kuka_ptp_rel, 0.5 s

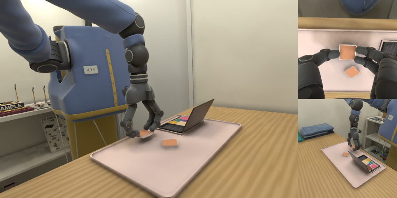R joints 115 23 -113 128 -66 11 92, 556 -22 34, -1 0 -100, -19 98 0, 39, tips 0 -31 159, 15 30 160, -15 30 160. Torso joints 540. Camera 1055 -328 260, -81 55 -18, 57 82 -7

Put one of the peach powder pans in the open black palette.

PTP_REL {A1 0.35, A2 -8.15, A3 3.72, A4 -2.89, A5 0.22, A6 2.54, A7 5.20}
GRIP(24.2)
SET_thumb({thumb_x 0.0, thumb_y 1.0, thumb_z -0.1})
SET_index({index_x 0.0, index_y -1.0, index_z 0.0})
